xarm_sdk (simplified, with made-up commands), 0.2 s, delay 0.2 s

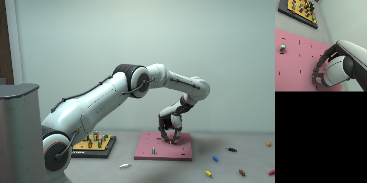R 769 -296 41, 13 -6 -99, 57 82 3, 7, tips 30 45 178, 30 90 178, 8 57 91, -14 53 84, -30 54 77. Base. Camera -658 -344 593, 96 14 -23, 13 -99 -3
arm.set_servo_cartesian([769.4, -295.9, 40.5, 178.5, 8.1, 145.2])
arm.set_gripper_position(43)
arm.move_thumb(29.6, 45.2, 177.6)
arm.move_index(30.1, 89.9, 178.0)
arm.move_middle(7.6, 57.1, 90.8)
arm.move_ring(-14.0, 53.4, 83.5)
arm.move_little(-30.4, 53.8, 76.8)
base.move(0.0, 0.0, 0.0)

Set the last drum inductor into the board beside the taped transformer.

arm.set_servo_cartesian([768.8, -297.4, 40.3, 178.5, 8.1, 145.2])
arm.set_gripper_position(19)
arm.move_thumb(29.6, 51.2, 176.6)
arm.move_index(31.1, 87.9, 178.0)
arm.move_middle(7.6, 57.1, 91.2)
arm.move_ring(-14.4, 53.7, 83.4)
arm.move_little(-29.5, 53.9, 77.0)
